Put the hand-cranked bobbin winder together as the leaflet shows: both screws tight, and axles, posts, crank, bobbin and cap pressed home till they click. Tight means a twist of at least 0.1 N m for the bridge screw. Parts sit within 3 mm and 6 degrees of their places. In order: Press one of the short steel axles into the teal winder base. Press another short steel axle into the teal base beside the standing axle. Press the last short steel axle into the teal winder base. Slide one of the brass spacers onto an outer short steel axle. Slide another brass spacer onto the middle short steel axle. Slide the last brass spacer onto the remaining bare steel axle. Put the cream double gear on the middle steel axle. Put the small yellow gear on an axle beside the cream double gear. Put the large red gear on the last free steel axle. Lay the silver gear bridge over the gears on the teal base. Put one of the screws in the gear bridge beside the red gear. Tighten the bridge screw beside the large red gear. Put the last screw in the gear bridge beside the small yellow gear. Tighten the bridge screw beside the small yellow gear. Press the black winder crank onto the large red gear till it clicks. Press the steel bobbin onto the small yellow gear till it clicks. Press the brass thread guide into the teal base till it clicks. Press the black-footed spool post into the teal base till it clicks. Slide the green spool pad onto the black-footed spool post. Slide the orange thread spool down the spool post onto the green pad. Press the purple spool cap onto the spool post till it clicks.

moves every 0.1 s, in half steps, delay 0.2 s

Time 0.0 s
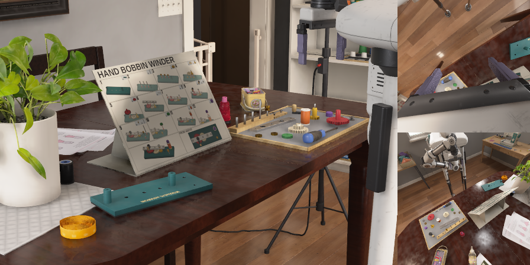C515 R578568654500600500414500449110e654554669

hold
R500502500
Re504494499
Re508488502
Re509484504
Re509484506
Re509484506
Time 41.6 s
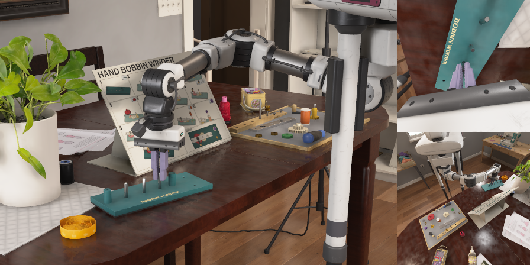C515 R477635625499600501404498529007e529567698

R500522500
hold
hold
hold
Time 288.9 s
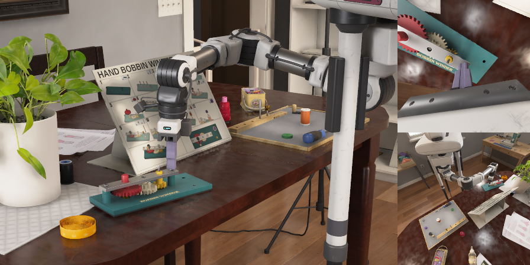C515 R484629631497600503516498599000e533567706

R500504500
hold
hold
R502502498
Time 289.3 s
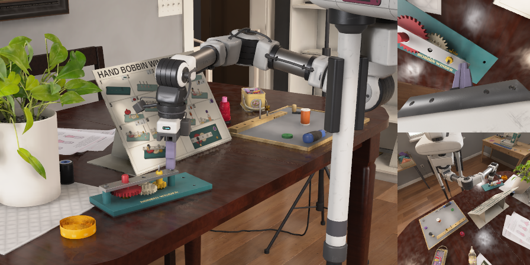C515 R484629631496600503516498599000e533567706

R502506498
R502512498
R502516500
R502520500
R502524500
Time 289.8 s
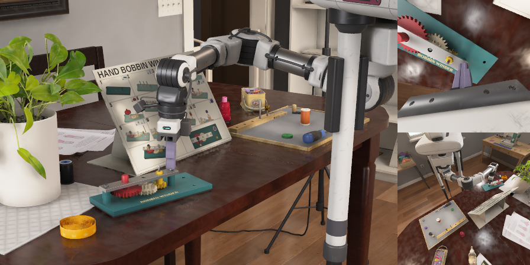C515 R484629631496600503516498599000e533567706

R502526498
R502528498
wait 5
R502530498
R502532498
hold
R502534498
R502536498
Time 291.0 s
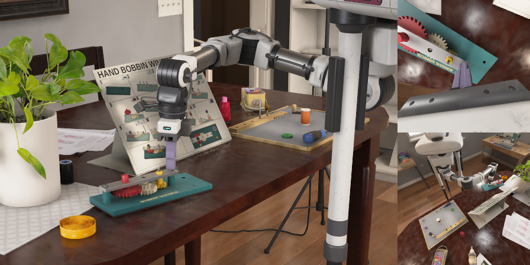C515 R484629631495600503516498599000e533567706

R502536498498502498500
R502538498498514498500
R502538498498526498500
R502538498498524498500
R496504499500490500500
hold
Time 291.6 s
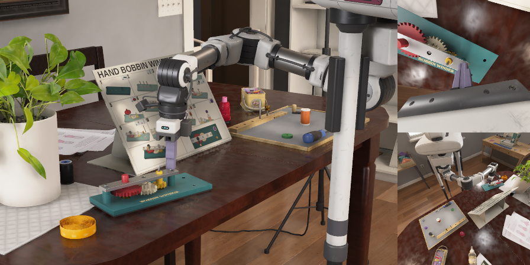C515 R484629631495600502528499596000e533567707

R496504501500492500500
R500504500
hold
R500490500
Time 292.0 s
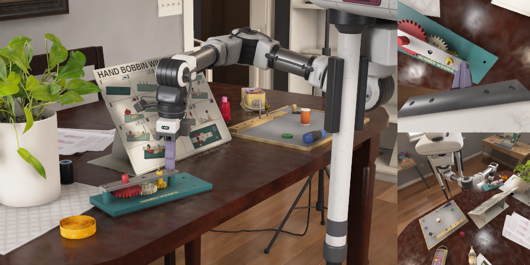C515 R483629631495600502520499598000e533567706

R502466502
R512452521500502500540
R533456551500500500540
R548468577500500500540
